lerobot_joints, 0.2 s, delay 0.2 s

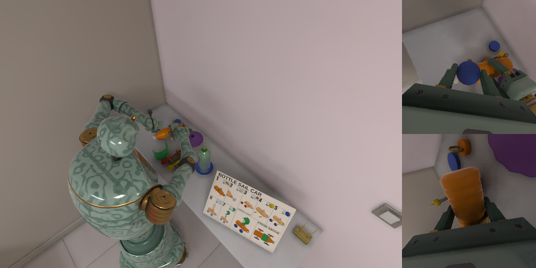R joints 68 -17 -79 39 95 -39 -112, 543 250 64, 20 75 -63, -23 -59 -78, 64. L joints 91 51 -100 129 92 -129 -12, 456 284 154, 44 43 -79, 70 -72 -1, 52. Torso joints 322. Base. Camera -78 -582 1230, 48 43 -76, 67 -75 0
{"right_j1.pos": 67.9, "right_j2.pos": -16.7, "right_j3.pos": -79.0, "right_j4.pos": 38.8, "right_j5.pos": 94.7, "right_j6.pos": -38.8, "right_j7.pos": -112.3, "right_grip.pos": 59, "left_j1.pos": 90.6, "left_j2.pos": 51.2, "left_j3.pos": -99.6, "left_j4.pos": 128.9, "left_j5.pos": 91.7, "left_j6.pos": -128.8, "left_j7.pos": -11.5, "left_grip.pos": 48, "t1.pos": 322.0, "forward.pos": 0.0, "left.pos": 0.0, "turn_left.pos": 0.0}

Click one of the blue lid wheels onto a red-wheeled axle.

{"right_j1.pos": 68.0, "right_j2.pos": -16.8, "right_j3.pos": -79.0, "right_j4.pos": 38.6, "right_j5.pos": 94.8, "right_j6.pos": -39.0, "right_j7.pos": -112.3, "right_grip.pos": 56, "left_j1.pos": 88.8, "left_j2.pos": 53.5, "left_j3.pos": -97.2, "left_j4.pos": 124.7, "left_j5.pos": 86.7, "left_j6.pos": -123.4, "left_j7.pos": -20.7, "left_grip.pos": 45, "t1.pos": 321.9, "forward.pos": 0.1, "left.pos": -0.2, "turn_left.pos": 0.0}
